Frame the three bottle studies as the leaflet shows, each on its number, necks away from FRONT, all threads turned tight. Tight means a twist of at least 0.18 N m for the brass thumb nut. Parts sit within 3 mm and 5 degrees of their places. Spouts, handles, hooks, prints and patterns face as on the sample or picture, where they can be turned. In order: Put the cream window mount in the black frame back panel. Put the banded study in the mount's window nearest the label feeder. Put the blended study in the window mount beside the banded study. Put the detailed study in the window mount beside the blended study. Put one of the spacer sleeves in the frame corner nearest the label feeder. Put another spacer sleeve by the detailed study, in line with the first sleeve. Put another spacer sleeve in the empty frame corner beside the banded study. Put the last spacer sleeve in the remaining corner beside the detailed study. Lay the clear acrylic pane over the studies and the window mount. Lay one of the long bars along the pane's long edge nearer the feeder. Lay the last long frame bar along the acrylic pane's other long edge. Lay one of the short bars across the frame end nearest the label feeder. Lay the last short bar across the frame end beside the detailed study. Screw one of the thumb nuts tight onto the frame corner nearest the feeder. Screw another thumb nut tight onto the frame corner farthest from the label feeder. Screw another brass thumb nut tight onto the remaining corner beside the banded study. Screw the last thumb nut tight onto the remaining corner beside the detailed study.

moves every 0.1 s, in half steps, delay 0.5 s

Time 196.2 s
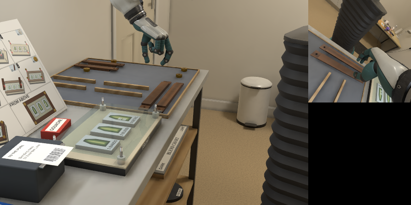C521 R502573549500600500596500471038t514520625i524573625m506573625r490540566l479539559e541515600

hold
hold
hold
hold
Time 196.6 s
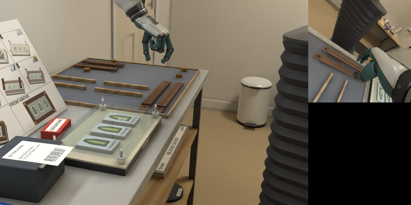C521 R504571548499600500596501471038t514520625i524573625m506573625r490540566l479539559e541515600

hold
hold
R502520501
R502540501
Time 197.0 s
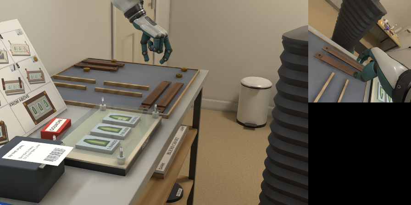C521 R503572548500600500596500471038t514520625i524573625m506573625r490540566l479539559e541515600

R502550501
R502540501
R502524501500500500500
R503508499
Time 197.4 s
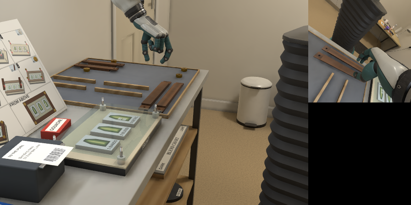C521 R504574548500600500596500471038t514520625i524573625m506573625r490540566l479539559e541516600

hold
hold
hold
hold
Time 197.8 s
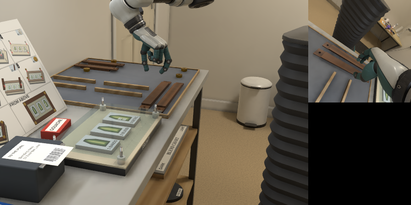C521 R503582549500600500596500471038t514520625i524573625m506573625r490540566l479539559e543523597

hold
R507516504
R508536510
R513558513501500498500
R512566512
R510558506
R505540503500498500500
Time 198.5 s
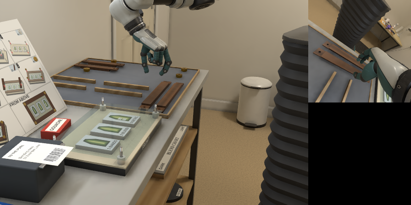C521 R504584549500600500596500471038t514520625i524573625m506573625r490540566l479539559e543524597

R503524499
R503516499
R501510498
R500504500
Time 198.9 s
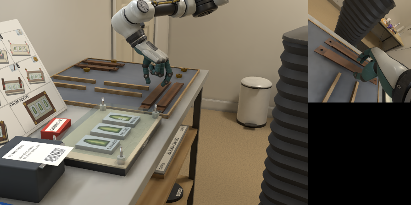C521 R505595551501600500596499471038t514520625i524573625m506573625r490540566l479539559e546532595

R498502499
R497500501
R497502501
R496502502
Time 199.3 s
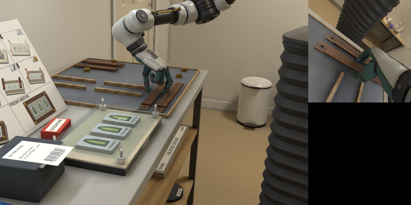C521 R505600551501600500596499472038t514520625i524573625m506573625r490540566l479539559e547536593

hold
hold
hold
hold
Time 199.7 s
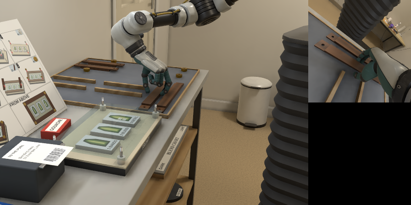C521 R504601551501600500596499472038t514520625i524573625m506573625r490540566l479539559e547537591

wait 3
Rt501507500i500495500m500495500
hold
Rt500507500i500495500m500495500
Rt500506500i500495500m500495500
Rt500504499i499498500m500498499
Rt501510497i499496499m500496498r500500498l500501499
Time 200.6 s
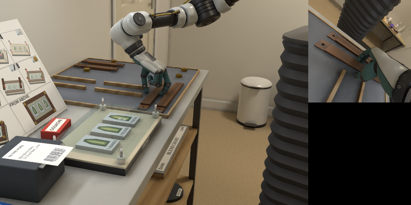C521 R504601552501600500596499472036t515521625i524572625m506573625r490540566l479539559e547537591

Rt501517495i499493498m500493497r500500497l501500497
Rt501518494i499492497m500492497l501500497
Ri499491498m500491497r500500497l501501497
Rt501517495r500500497l501500498
Rl500500498
Rr500500497l500500498
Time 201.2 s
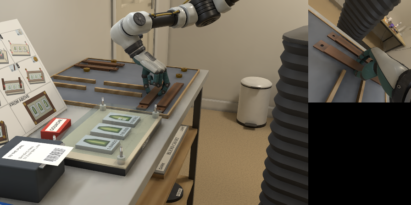C521 R504601552501600500596499472026t515527625i524568626m506568625r490540565l479539559e547537591

hold
R503492499r500501497l500501498
R503474499
R503450499
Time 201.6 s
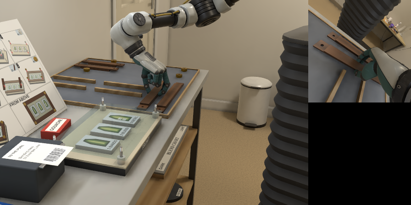C521 R504601552501600500596499472025t515528624i524568626m507568625r491540561l479539555e547537591

R502422501t502517495m499491497r499501499l500501499
R502410501
R503418499
R503440499r500501499l500501499
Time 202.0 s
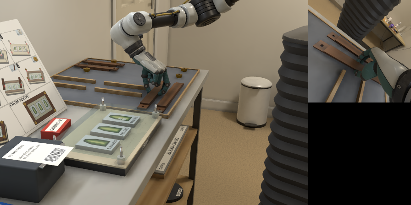C521 R504600551501600500596499472025t515528624i524568626m507568625r491541558l479540552e547536591

R503466499
hold
hold
hold
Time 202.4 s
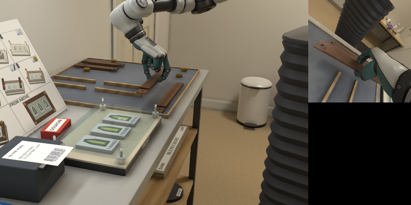C521 R504583552500600501596500472025t515528624i524568626m506568625r490542557l478541551e543524598

B502500501
B507499503
B515498506
B524496509
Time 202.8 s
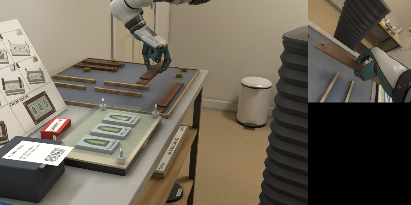C521 R504581552501600500596499472025t515528624i524568626m506568625r490542556l478542551e543520599

B532495512
B538495515
B544495517
B549494519
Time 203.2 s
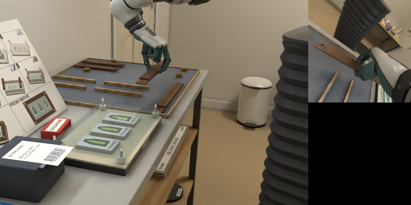C521 R503581549500600500596500472025t515528624i524568626m506568625r490542556l478542551e540520597

B551493520
B553493521
R503498499 B553493521
B552493520
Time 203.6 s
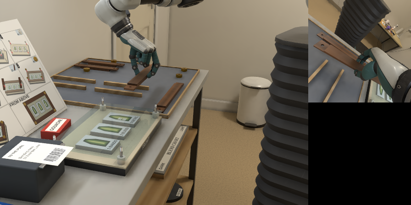C521 R491581532501600500597499476025t515528624i524568626m506568625r490542556l478542551e527521581

B549494519
B545495518
B539495516
B533495513
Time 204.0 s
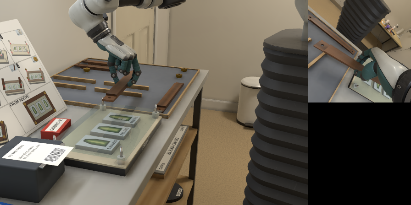C521 R476581507501600500598499482025t515528624i524568626m506568625r490542556l478542551e510520559

B526496510
B518498507
B509499504
hold
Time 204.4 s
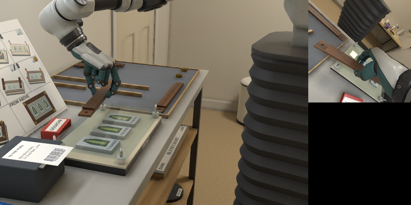C521 R465581484501600501599499487025t515528624i524568626m506568625r490542556l478542551e496520538

hold
Rt501516496i499490497r500501500
hold
hold
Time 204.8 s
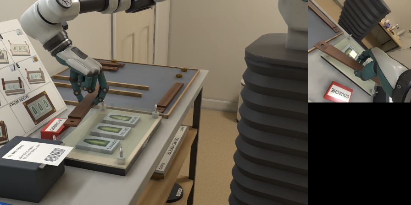C521 R460581475501600501599499489025t515528624i524568626m506568625r490542556l478542551e490519529

R490498489500510500500
R480496483500522500500
R474496480502526501500
R480498483501522503500
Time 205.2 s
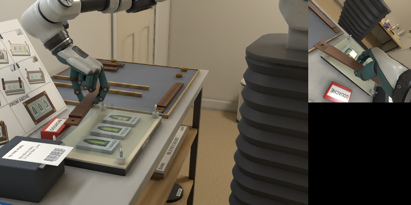C521 R461581476501600500599499489025t515527624i524567625m506567625r490543556l478542551e490520529

R488498488499514502500
hold
hold
hold
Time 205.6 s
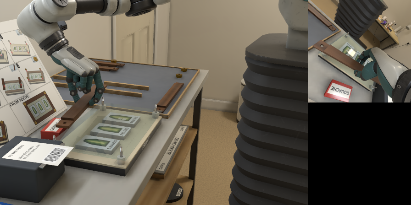C521 R457581473501600501598499478025t515527624i524567625m506567625r490543556l478542551e490523526

hold
hold
hold
R507506504500502500500
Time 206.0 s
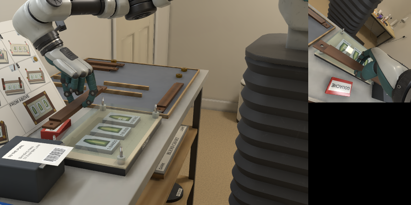C521 R455581471500600500596500472025t515527624i524567625m506567625r490543556l478542551e490524525

R510518506
R509524508
R505520503
R503510502
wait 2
Rt502518495i499492498m500493498
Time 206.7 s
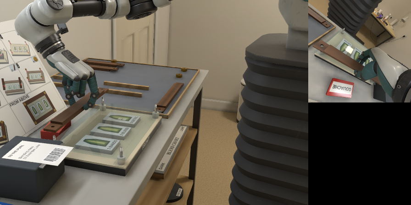C521 R456585472500600500596500472025t515527624i524567625m506567625r490543556l478542551e491524526

hold
hold
hold
R504502500
R504508500500502500500
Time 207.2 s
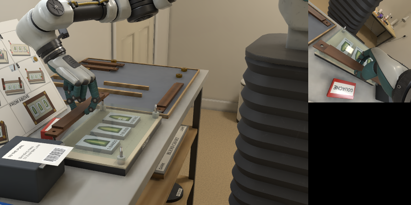C521 R456586472500600500596500471025t515527624i524567625m506567625r490543556l478542551e491526526

R504512500
R502512501
R503512499
R503512499
hold
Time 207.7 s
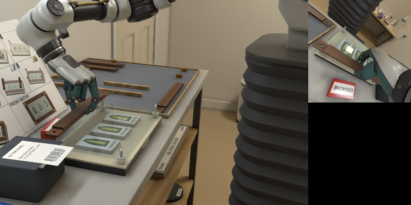C521 R457587473500600500596500471025t515527624i524567625m506568625r490543556l478542551e492526526

hold
hold
hold
hold
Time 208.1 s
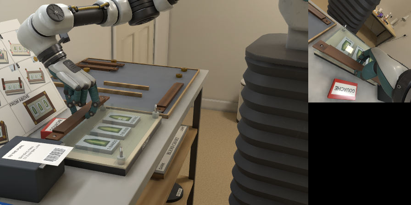C521 R457590473501600500596499471025t515527624i524567625m506568625r490543556l478542551e492529525

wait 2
R502500501
R500500500500502500500
R503500499
R505496499500500500500
R504496500499496502500
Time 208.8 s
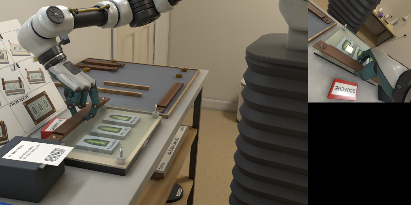C521 R456590473500600500596500471025t515527624i524567625m506568625r490543556l478542551e492529525

R502496501
R504496500500500500500
R505496499500504500500
R503496499
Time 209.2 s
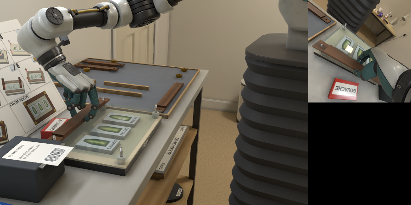C521 R456591473501600500595499470025t515527624i524567625m506568625r490543556l478542551e493529525

R500496500500500500500
R501496498500496500500
R505496499
hold
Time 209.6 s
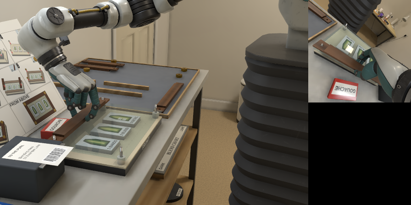C521 R457591473500600500596500471025t515527624i524567625m506568625r490543556l478542551e492529525

R503496502500502500500
hold
hold
hold
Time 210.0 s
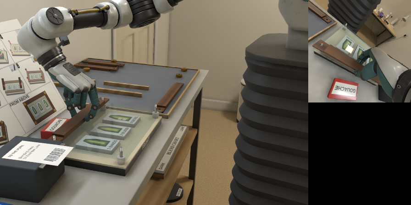C521 R456591472500600500596500472025t515527624i524567625m506567625r490543556l478542551e493529524

hold
hold
hold
hold
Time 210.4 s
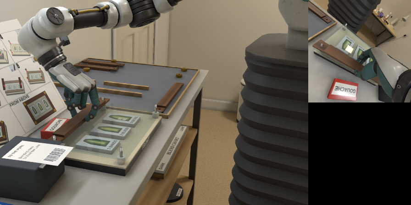C521 R456591473500600500596500471025t515527624i524567625m506568625r490543556l478542551e493529525

R503502499
R503506499
R503506499t503517496m499492497
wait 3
Rt501509498i499496499m500496499
Rt500500499i500499500m501500500
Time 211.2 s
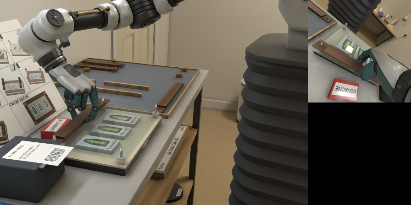C521 R456592472500600500596499471025t515527624i524567625m506567625r490543556l478542551e493530524

Rt500498500i500502500m500502500
Rt500496500i500504500m500504500
Rt500494500i500507500m499506500r500499502l500499501
Ri500504500m500504500r500500504l501497503
Rt500498500r500499504l500499504
Rr500497504l500499503
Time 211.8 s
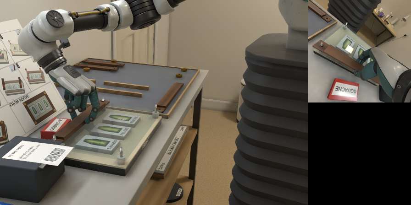C521 R456593472500600500596500471027t515525625i524568625m506568626r490543556l478542551e493530524

Rr500498504l501499505
Rr500498504
R503482499r500500502l501500504
R503460499r500500502l500500502
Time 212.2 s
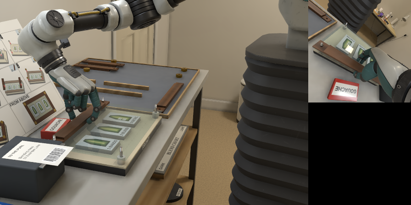C521 R456593472500600500596500471039t515520625i524574625m506574626r490543559l478540553e493530524

R516446496500496500500
R546446485500486500500r500500502
R580460475500476500500
R604476469500470500500
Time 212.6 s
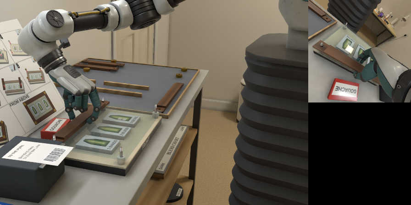C521 R456593472500600500596500471038t515520625i524573625m506574626r490540564l479539558e493530524

R614490467500466500500
R615496470500468500500
R598496476500472500500
R574496485500480500500
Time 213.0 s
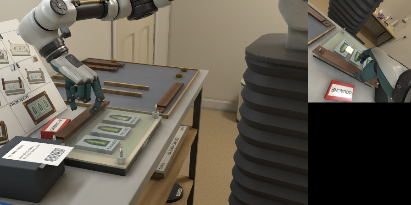C521 R462584471500600500597500477038t515520625i524573625m506574626r490540566l479539560e491521530

R543496490500488500500
R519498495
hold
hold
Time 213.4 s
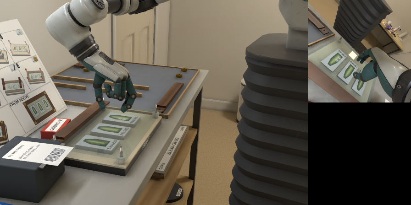C521 R483582465499600500600501498038t515520625i524573625m506574625r490540566l479539560e492523532

hold
hold
hold
B496500496
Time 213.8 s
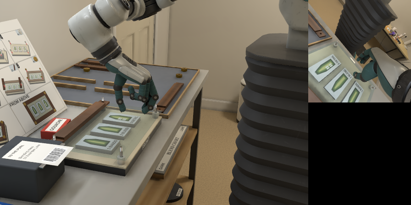C521 R490582463499600500600501506038t515520625i524573625m506574625r490540566l479539560e493526531

B486499486
R503496502 B472498471
B457497456
B446497445
B438496437
